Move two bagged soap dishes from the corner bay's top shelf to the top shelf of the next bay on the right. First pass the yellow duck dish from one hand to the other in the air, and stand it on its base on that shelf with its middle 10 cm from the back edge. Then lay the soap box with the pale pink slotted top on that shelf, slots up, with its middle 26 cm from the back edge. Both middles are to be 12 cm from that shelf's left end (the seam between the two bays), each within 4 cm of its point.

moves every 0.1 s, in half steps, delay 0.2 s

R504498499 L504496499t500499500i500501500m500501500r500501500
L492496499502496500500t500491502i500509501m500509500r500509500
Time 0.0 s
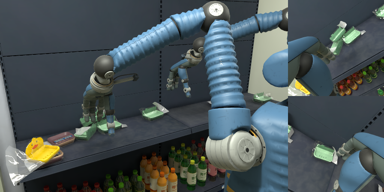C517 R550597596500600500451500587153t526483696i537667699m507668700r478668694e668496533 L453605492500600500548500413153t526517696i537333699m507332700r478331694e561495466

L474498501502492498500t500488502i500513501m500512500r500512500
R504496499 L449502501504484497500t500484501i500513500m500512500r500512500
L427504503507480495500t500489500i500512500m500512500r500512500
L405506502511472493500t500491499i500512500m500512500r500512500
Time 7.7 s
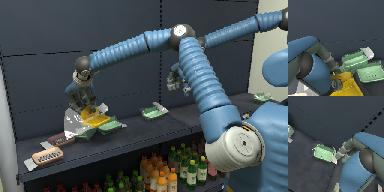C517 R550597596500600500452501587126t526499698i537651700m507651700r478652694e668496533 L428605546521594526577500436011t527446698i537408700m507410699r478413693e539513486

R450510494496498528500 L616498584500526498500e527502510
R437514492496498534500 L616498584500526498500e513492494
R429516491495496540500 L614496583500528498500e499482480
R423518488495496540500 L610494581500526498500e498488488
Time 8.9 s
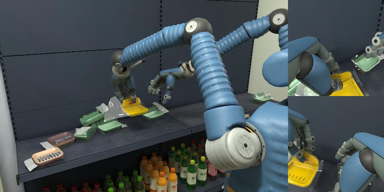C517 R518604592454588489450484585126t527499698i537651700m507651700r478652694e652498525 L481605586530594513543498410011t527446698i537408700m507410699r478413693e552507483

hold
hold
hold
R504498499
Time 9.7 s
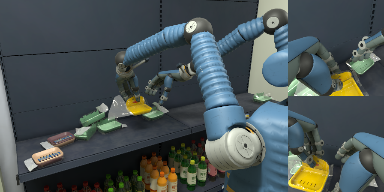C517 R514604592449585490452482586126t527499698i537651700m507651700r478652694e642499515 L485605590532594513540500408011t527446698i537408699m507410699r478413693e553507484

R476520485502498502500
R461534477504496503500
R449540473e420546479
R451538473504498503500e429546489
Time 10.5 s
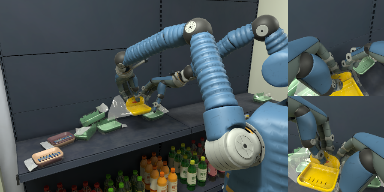C517 R502613587448585490450480585126t527499698i537651700m507651700r478652694e628506509 L485605589532594514540500408011t527446698i537408699m507410699r478413693e553507484

hold
hold
Lt499469489m501507498r501504498
R504498497
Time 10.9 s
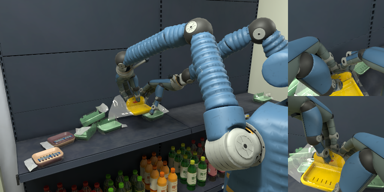C517 R500615586447584491451478584126t527499698i537651700m507651700r478652694e625508507 L486605590531594513540500408011t527446698i537408699m507410699r478413693e553507484

Rt500504500i500495500m500496500r500496500
Rt500512500i500487500m500488500r500488500
Rt500512500i500487500m500488500r500488500
Rt500511500i500487500m500488500r500488500
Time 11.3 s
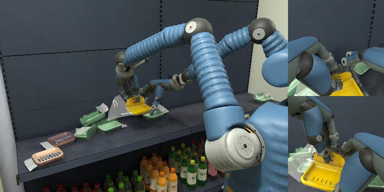C517 R500616585447584491451478584124t527500698i537650699m507650700r478651694e625508507 L485605590532594513540500408011t527446698i537408699m507410700r478413693e553507484

Rt500499500i500499500m500501500r500494500
Rt500506501i500498501m500501500
Rt501518500i500492500m500499499
Rt501530499i500484500m500493499
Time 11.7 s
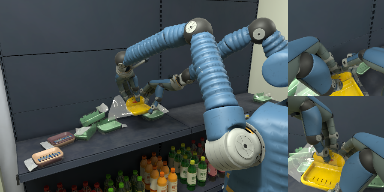C517 R500616586447584491451478584102t526509698i536637699m507637700r478636694e625508507 L485605590532594514540500408011t527446698i537408699m507410700r478413693e553507484

Rt502529498i500484499m500493499
Rt503531497i500479499m500491499r500496500
Rr500495500
hold
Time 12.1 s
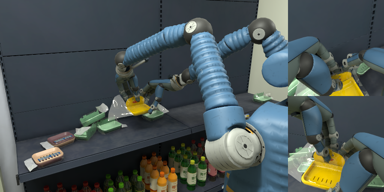C517 R500616585447584491451478584097t525514699i536637700m507636699r478636694e625508507 L485605590531594514540500408011t527446698i536408699m507410700r478413693e553507484

hold
R502492498 L506496499t499484495i500508497m500503498r500501499
R502490498 L506494499t500501500i500501500m500501500r500501500
R502488498e507506537 L506492499t500501500i500499500m500499500r500499500
R502488498e509504539 L506488499t500502500i500497500m500497500r500497500
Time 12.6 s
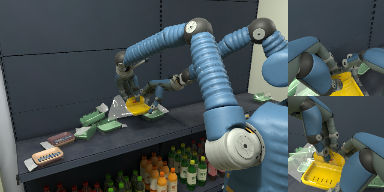C517 R500616585447584491451478584097t526514698i536637700m507636699r478631694e625508507 L485605590531594514540500408011t527446698i537408699m507410699r478413693e553507483

R502488498 L503472496t500503500i500496500m500496500r500496500
L497456492t500507499i500491500m500491499r500488500
L481436479t500514500i500484500m500483500r500485500
R506498499 L460430465t500520500i500475500m500484499r500479500
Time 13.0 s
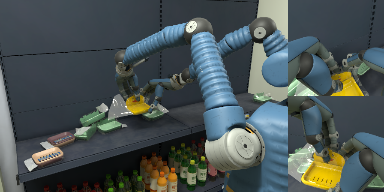C517 R500614586447584491451478584096t525514698i536637700m507636699r478631694e626507509 L485603590532594513540500408017t527449698i536405699m507407700r478410693e553507483

R519498511 L433446443500496502500t499523500i500474500m500482500r500477501e448496483
R533500526 L413472424500494500500t499525500i500474501m500480501r500472501
R554502547 L402498413502490500500t500526500i500476500m500472501r500478502
R570504564 L401512410502490500500t501522500i500478500m500468500r500472500
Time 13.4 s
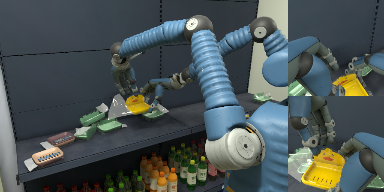C517 R500614586447584491451478584096t526514698i537637700m507636699r478631694e627507509 L479593585531594514540500409061t527470698i537379699m507388699r478386693e551505480

R587506578498500500500 L402520413502490500500t500515500r500479499e422506478
R598506587 L404520413500492502500e416510477
R601504592498502500500 L403520411500492502500e414512477
R601506592 L401520408500492502500e416516477
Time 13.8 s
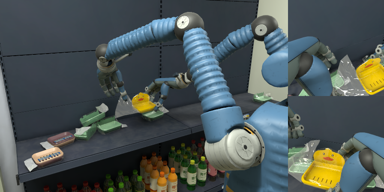C517 R510615596447584491451478584096t526514698i537637700m507636699r478631694e633505518 L461594570530594517546501411122t527499698i537350700m507351700r478352694e541502473

R601506592498502498500 L401522408500490502500e416520479
R601506592 L399524408500490502500
R601506592 L401522410500490502500
R601506594498502500500 L403522411502492502500
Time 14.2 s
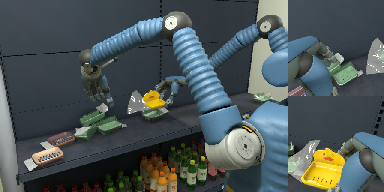C517 R527617613447584491451479585096t526514698i537637700m507636699r478631694e648504535 L443599554529594519550502413127t526502698i537349699m507349699r478348694e528502466

R595506589 L408518415502492502500e420532476
R590504582 L414518420502492502500e425532474
R585504576 L417518423499492504500e428534477
R585504576 L419518425499492504500e432536481
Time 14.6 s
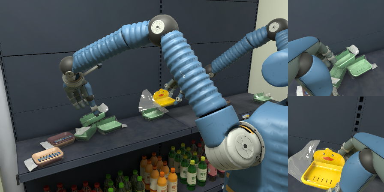C517 R544619629448585490451480585096t526514698i537637700m507636699r478631694e669509553 L425603539528594521554503416127t526502698i537349699m507349699r478348694e516505460

R586504580500502502500e640618605 L417520423499490504500e432540481
R592506585498502502500e635632596 L414526420502488502500e428544479
R595514589498502502500e620638582 L410534420502488502500e424550476
R593532589 L409546424e418562477
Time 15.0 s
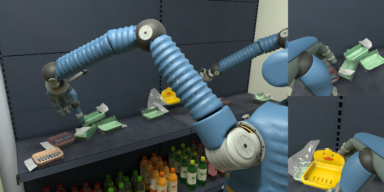C517 R557620643449585490452481585096t526514698i537637700m507636699r478631694e694522570 L410607526526594522558503418127t526502698i537349699m507349699r478348694e505509454

R582550581 L416558433
R560572568 L430566447
R538584549 L443568458
R518588533 L457562470
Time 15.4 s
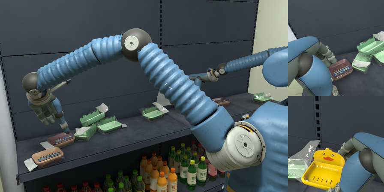C517 R573625659450586489452482586096t526514698i537637700m507636699r478631694e713543581 L394615513525594524561504421127t526502698i537349699m507349699r478348694e492517448

R510580519 L469552476501498504500
R503566510 L480540483
R503552506 L487528488e474534501
R501538504t504531497 L495514493
